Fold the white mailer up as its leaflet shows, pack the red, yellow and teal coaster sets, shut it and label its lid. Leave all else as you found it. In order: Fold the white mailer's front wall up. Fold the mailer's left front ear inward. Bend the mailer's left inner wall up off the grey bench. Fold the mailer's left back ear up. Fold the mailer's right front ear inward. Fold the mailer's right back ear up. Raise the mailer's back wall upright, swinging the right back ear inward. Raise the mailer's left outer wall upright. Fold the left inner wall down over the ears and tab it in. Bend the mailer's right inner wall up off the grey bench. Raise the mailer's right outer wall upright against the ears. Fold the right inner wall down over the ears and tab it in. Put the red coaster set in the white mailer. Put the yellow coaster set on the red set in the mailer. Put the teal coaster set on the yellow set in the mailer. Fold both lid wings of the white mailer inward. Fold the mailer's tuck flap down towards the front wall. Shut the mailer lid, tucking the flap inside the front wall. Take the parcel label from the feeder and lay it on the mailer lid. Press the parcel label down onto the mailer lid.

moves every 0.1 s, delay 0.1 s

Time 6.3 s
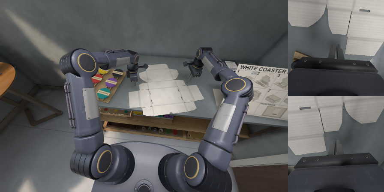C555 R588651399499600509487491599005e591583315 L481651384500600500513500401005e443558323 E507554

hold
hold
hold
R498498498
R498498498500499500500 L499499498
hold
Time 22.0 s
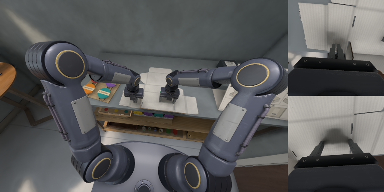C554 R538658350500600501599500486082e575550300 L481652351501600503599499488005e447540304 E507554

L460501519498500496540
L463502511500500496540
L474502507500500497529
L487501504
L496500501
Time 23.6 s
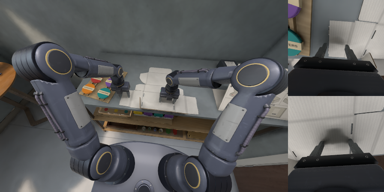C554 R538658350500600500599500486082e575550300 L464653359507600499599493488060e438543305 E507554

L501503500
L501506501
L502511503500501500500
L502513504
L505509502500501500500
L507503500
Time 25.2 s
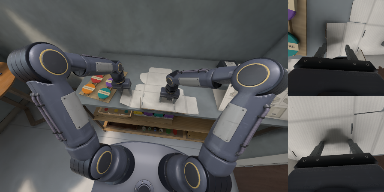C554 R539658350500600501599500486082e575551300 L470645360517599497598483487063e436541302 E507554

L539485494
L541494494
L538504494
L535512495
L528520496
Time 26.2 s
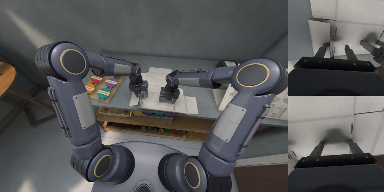C554 R538658350500600501599500486082e575550300 L496649356520598497597480486060e447544308 E507554

L494495500
L485483501
L475476503500500499500
L469477504
L466487505500500502500
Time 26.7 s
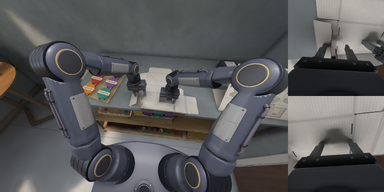C554 R538658350500600501599500486082e575550300 L489644357520598497597480486060e442541304 E507554

L470499504501500506508
L483516502501500508500
L497527500501500508500
L503521499
hold
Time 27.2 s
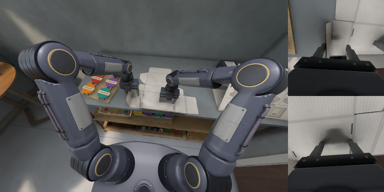C554 R538658350500600501599500486082e575550300 L480648358510599498598489486068e443542305 E507554

L500500500
hold
hold
hold
L503511499
L506520498
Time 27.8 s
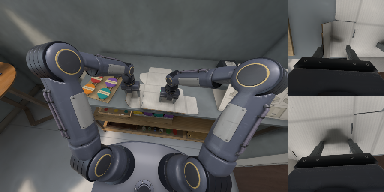C554 R538658350500600501599500486082e575550300 L480650358509600499599491486068e444543306 E507554

L509519498500500501500
L511512498
L511506498
L509502498
L510499498
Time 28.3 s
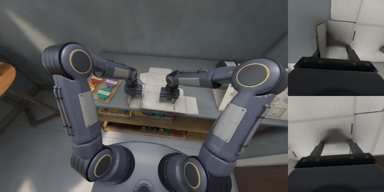C554 R539658350500600500599500486082e575550300 L484658358507600499599493486071e449545311 E507554

L510498498500500497500
L510493498499500491507
L509488497498500484500
L508482498497500480500
L509479498497501480534
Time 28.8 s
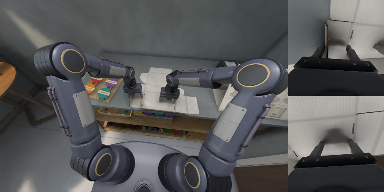C554 R539658350500600500599500487083e575550300 L485655357519598498597481487071e444545310 E507554

L518473497497501479500
L521469496497500479500
L519470497497500479500
L517474497498500480500
L517479497498500480500
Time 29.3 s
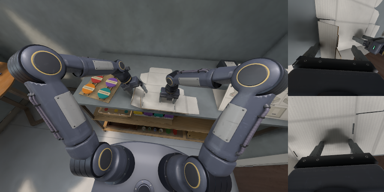C554 R539658350500600501599500487083e575551300 L491641357551586493585449488107e430546306 E507554

L517485497498501484493
L508498498499501495500
L498511499501501508479
L487525501502500519500
L480533504503500523485
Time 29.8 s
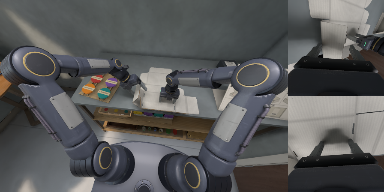C554 R538658350500600501599500487083e575550300 L490640357550587493586450488085e429545305 E507554

L481528517503500521500
L486516531503500517494
L491509538502500515500
L496507539502500513500
L502507540502500512500
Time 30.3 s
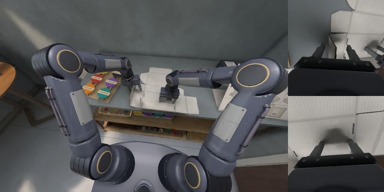C554 R538658350500600500599500487083e575550300 L484649372520598497597479487072e442549315 E507554

L507507538502500511478
L510508529502500509500
L509509519502500506500
L505506509
hold
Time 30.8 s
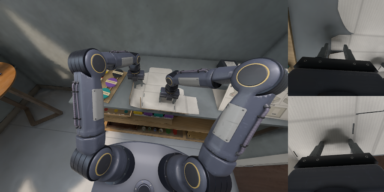C554 R538658350500600500599500487083e574550300 L487653385507600499599493486050e453557323 E507554

L500499500500500500500
hold
hold
L501503499
L502507499
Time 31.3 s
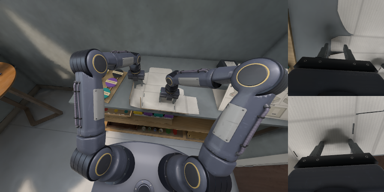C554 R538658350500600501599500487083e575550300 L487653385507600499599493486050e453557324 E507554

L503511499
L504512499
L506509498
L507503498
L506500499
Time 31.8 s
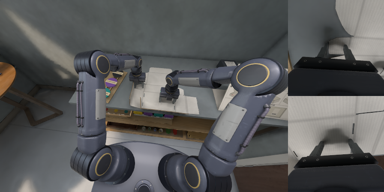C554 R538658350500600501599500487083e575550300 L490658385507600499599493486051e455559325 E507554

L505499499
L505495499500500498500
L506490499500500497500
L508485499500500496500
L510481498499500494493e490496497
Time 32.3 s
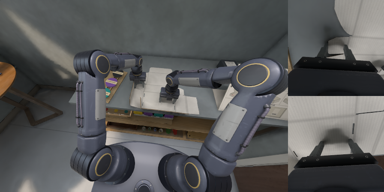C554 R539658350500600500599500487083e575550300 L490656384507600499599492487052e455559325 E507554

L514477497499500492500e488495496
L518475496499501491488
L526479495499501491500
L533485494499500491483
L542496493498500490500
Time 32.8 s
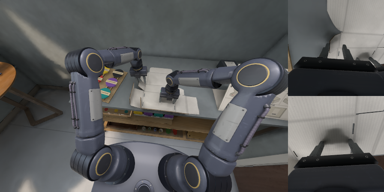C554 R539658350500600501599500486083e575551301 L498642384519598498597481487037e452555322 E507554

L542509493498501489500
L539521493497501488500
L530529495497500489500
L522529497498500490500
L517516498500500491500
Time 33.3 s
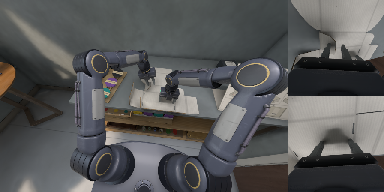C554 R538658350500600500599500487083e575550300 L514647381534594495593465488035e453559325 E507554

L510512498
L504507498
L499498499501500504500
L494491500501500509500
L487486501502500514500
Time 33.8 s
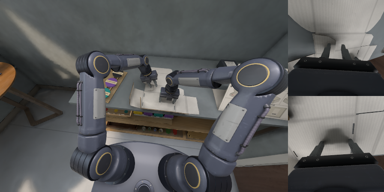C554 R538658350500600501599500487083e575550300 L516650381534594495593466487035e455561326 E507554

L482486499502500515500
L483489484502500510500
R501510498500498500460 L487495470501500504535
R502501497500498500460 L489499467501500506500
R506491496500498500460 L491503474501500511500
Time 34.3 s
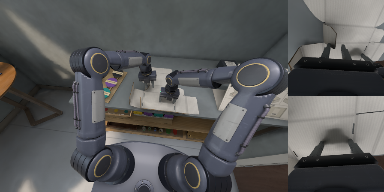C554 R539657349500600500599500487083e575550299 L509646372518598498597482487035e457551318 E507554

R523487490501499500500 L493504476501500513500
R541487483502500500500 L494505476501500513536
R550491479503500500460 L501509474501500509500
R552492479503500500460 L508514472
R549493477502500499465 L510518475500500501500
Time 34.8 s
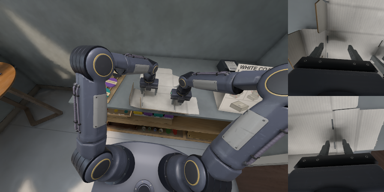C554 R558652341500600504599501488043e584544284 L508650359500600500599500487082e464547311 E507554

R547494473502501499500 L509519480
R539497464503501499500 L506519488
R529499455503500499500 L502517494
R510501450503500499500 L500513498
R493503451503500499500 L499511499
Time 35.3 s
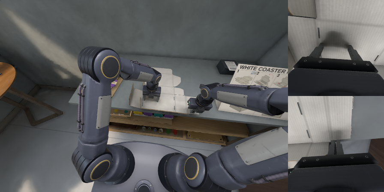C554 R575651322501600509599500487005e586537262 L511658354500600500599500487082e468549312 E507554

R473504467503500500500 L499512499500500500500
R460504485502500500500
R461503500502501500500
R471503508
R484501508501500500500
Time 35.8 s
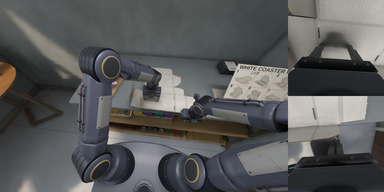C554 R560653315502599514599500486005e583536262 L511658354500600501599500487082e468549313 E507554

R494500504
hold
hold
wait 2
R500500501
hold
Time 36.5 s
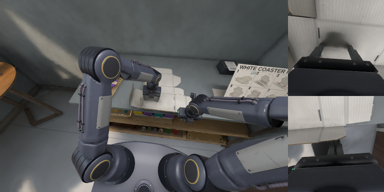C554 R558653316502599514599500487005e583536263 L511658354500600501599500487082e468549313 E507554

hold
hold
R507500507
R515500515499500500500
R517500520497501500500
R513500522497500500500e509508516
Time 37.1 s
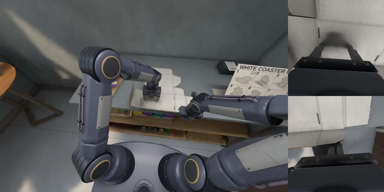C554 R562653320502599513599500487005e584537266 L511658354500600501599500487082e468549313 E507554

R507500527496500500500
R500500531496500501500
R487501532496500501500
R477502529496500500500
R470503523496500500500
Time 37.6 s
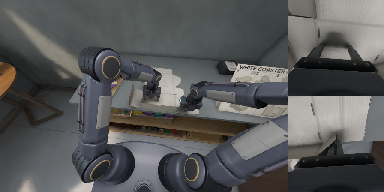C554 R563653333500600507599501486005e587542277 L511658354500600501599500487082e468549313 E507554

R469504516496500500500
R469504508497500500500
R470503502498500501500
R475501497
R479500494
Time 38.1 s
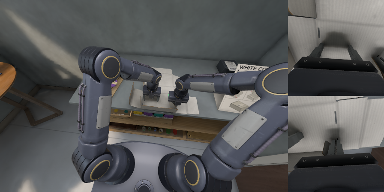C554 R547655340500600500599500486005e580546291 L511658354500600500599500487082e468549312 E507554

R485500493
R491500495
R501500500
R510499505500500500540
R522498513500500500540
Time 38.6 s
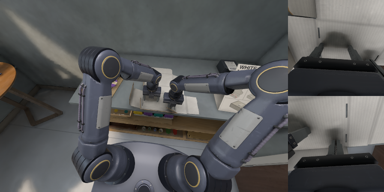C554 R542655338500600500599500487005e579546292 L511658354500600500599500487082e468549312 E507554

R531496520500500500540
R530494528500500500540
R525493536500500500540
R522495539500500501540
R523497537500500502539e512518515
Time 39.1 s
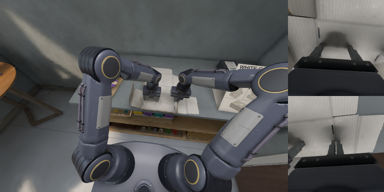C554 R556653352499600500599501486019e584551295 L511658354500600500599500487082e468549312 E507554

R526499536501500503500
R526500535501500504500
R522500529501500503500
R515500520501500502500
R508500511
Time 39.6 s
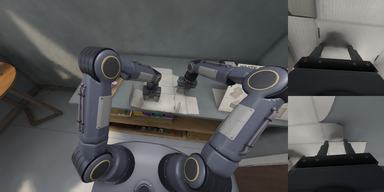C554 R568653369493600501599507487051e589560301 L511658354500600500599500487082e468548312 E507554

hold
hold
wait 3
R499499499
hold
R499499499
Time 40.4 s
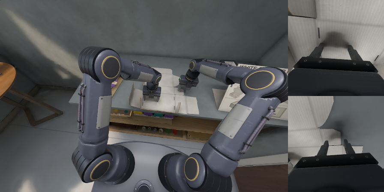C554 R569653371493600501599507486051e589560302 L511658354500600500599500487082e468549312 E507554

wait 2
R499503500
R499507500
R498512499
R498514499
R496510500
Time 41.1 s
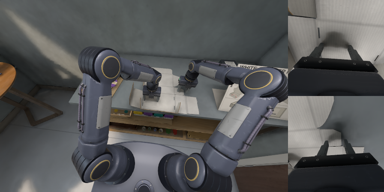C554 R569656371493600501599507486051e589562303 L511658354500600500599500487082e468549312 E507554

R494504501
R493500501
R494499500
R497495500500500501500
R497490500500500503500
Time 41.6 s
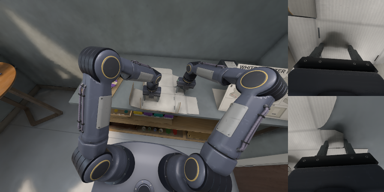C554 R567658371494600501599506486051e588562304 L511658354500600500599500487082e468548312 E507554

R495485500501500504500
R492481500501500505494
R488477501501500506500
R483475502501500508489
R476478503501500509500
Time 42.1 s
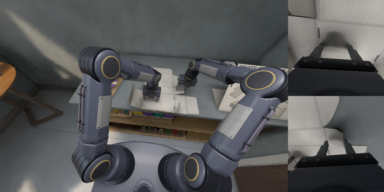C554 R565650372488599502598512486052e589560301 L511658354500600500599500487082e468548312 E507554

R469484504501499509483
R460495504502499510500
R458508505502499511500
R460520505501499512500
R467529504500500512500
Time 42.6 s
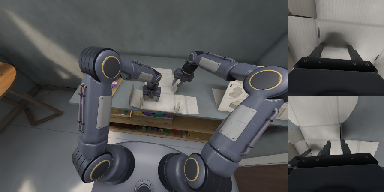C554 R549640375472596505595528487033e588559303 L511658355500600501599500487082e468549313 E507554

R480532503501500510500e510521511
R483517502502500508500e510515507
R490512501501500505500e506510505
R495507500500500501500
R501499499500500496500
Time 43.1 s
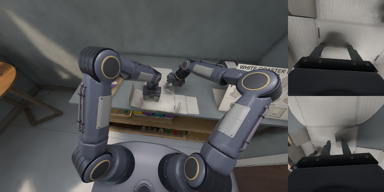C554 R540651375460592505591540487035e591566306 L511658354500600500599500487082e468548312 E507554

R506492498499500491500
R513487498498500487500
R518483497498500484500
R523481496498500484500
R526479496498497485540
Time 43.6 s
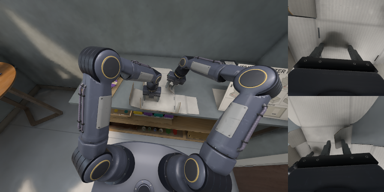C554 R546646374479598503597521487035e584559304 L511658354500600500599500487082e468548312 E507554

R526477496499483486540
R522476497500467487540
R514483497500457492540
R506491498499454498540
R503497499498453502540
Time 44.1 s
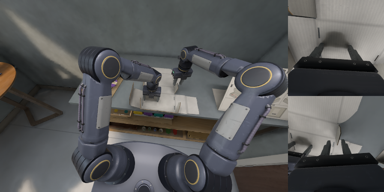C554 R556636373499600499596502526035e582556302 L511658354500600500599500487082e468548312 E507554

R502498499498454502540e511512505
R501499499498454502540
R501500499498454502540
R501504499498458502527
R501509497498466502500
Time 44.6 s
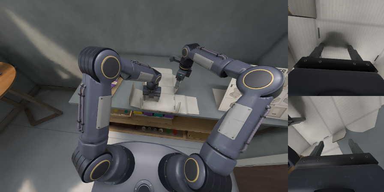C554 R557636372498600493538507592098e587562305 L511658354500600500599500487082e468548312 E507554

R501518497499479501500
R500526496
R499521494
R499511491
R498501491
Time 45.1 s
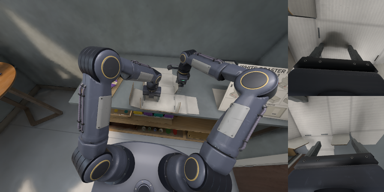C554 R558645370499600492513509599103e589565306 L511658354500600500599500487082e468548312 E507554

R498496491
R497493488
R497491485
R497489480
R497490476
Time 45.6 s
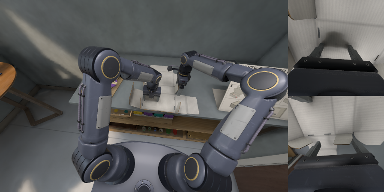C554 R557641366499600494514506599105e590560301 L511658354500600500599500487082e468548312 E507554

R497493473
R496496470
R495499469495500501500e506493487
R495503469494500501500
R496506472493500501500
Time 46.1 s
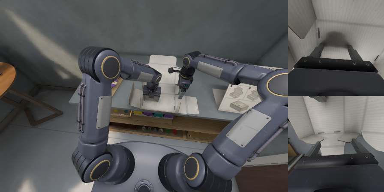C554 R556636356499600495514506599104e592554293 L511658354500600501599500487082e468549312 E507554

R496509475493500501500
R497510481493500501500
R499510486
hold
R500508496
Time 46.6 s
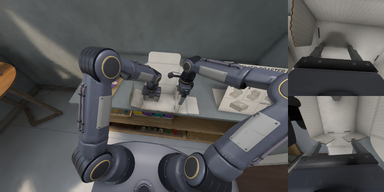C554 R554637346498600490513510599103e593551289 L511658354500600501599500487082e468549313 E507554

hold
hold
R500509498501501500500
R499511499505501499489
R497511500504500499500
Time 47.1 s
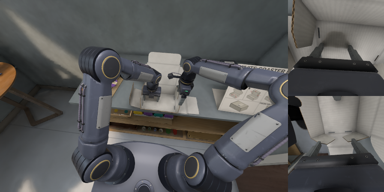C554 R554638345499600495514506599103e593550287 L511658354500600501599500487082e468549313 E507554

R494510501499500500476
R491511501
R488511502497500501479
R487512502
R488512502500501500496 L499509499
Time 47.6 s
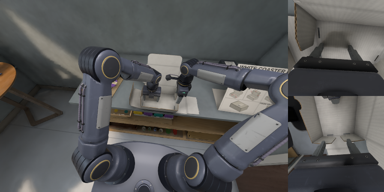C554 R551639347500600496513504599068e591551289 L511658354500600501599500487082e468549313 E507554

R490513502 L499498499499500499500
R491513501501500500500 L499482499499500498500
R494514500501500500500 L499456500500500496500
R497514498 L496439500500501495500
R500514497 L481438502499501495500
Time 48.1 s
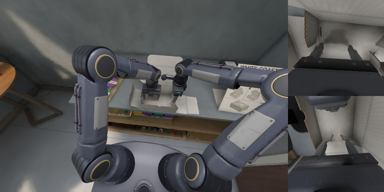C554 R546641348499600498513502599063e589551292 L511646354504600500599496487082e461543306 E507554

L462450505499500495500
L447467508499500495500
L441483508499500495500
L449505507498500492500
L463523505498500489500
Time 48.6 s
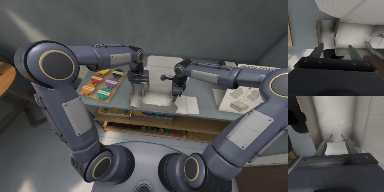C554 R545641349499600498513502599063e590552292 L491628357512599499598488486082e444538298 E507554

L480538503498500485500
R503512496 L493543501498500483500
L498539500498500485500
L499527499499500490500
L500514499500500495500
